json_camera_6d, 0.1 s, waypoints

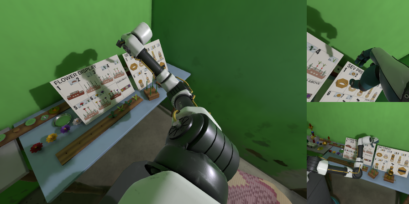R -154 -314 677, -17 29 94, -56 -81 15, 44, tips 15 17 125, 23 77 125, 6 76 125, -10 41 66, -22 39 59. Base. Head -56 47. Camera 645, 4 -66 -75
{"arm": {"position": [-0.154, -0.314, 0.677], "rotation": [-0.808, 0.505, -0.304, -0.564, -0.813, 0.147], "gripper": 0.044, "thumb": [0.015, 0.017, 0.125], "index": [0.023, 0.077, 0.125], "middle": [0.006, 0.076, 0.125], "ring": [-0.010, 0.041, 0.066], "little": [-0.022, 0.039, 0.059]}, "base": [0.000, 0.000, 0.000], "head": [-0.979, 0.821]}

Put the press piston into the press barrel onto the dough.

{"arm": {"position": [-0.159, -0.314, 0.672], "rotation": [-0.804, 0.506, -0.312, -0.565, -0.813, 0.140], "gripper": 0.045, "thumb": [0.015, 0.016, 0.125], "index": [0.024, 0.077, 0.125], "middle": [0.006, 0.076, 0.125], "ring": [-0.010, 0.041, 0.066], "little": [-0.021, 0.040, 0.058]}, "base": [0.000, 0.000, 0.001], "head": [-0.979, 0.821]}
